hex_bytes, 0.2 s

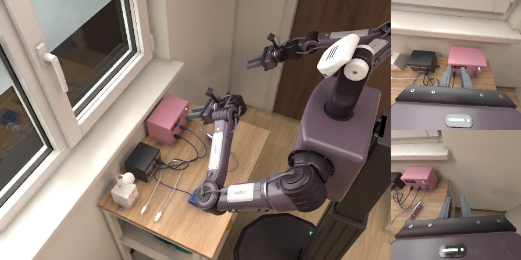R 233 1054 1252, -79 57 24, 29 0 96, 22. L -15 1074 979, -74 57 36, 44 1 90, 22. Base. Camera 1309, 0 77 64, 100 1 0

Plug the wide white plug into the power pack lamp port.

8B7802783800800800CD98B47FF785800800800CD9800800800
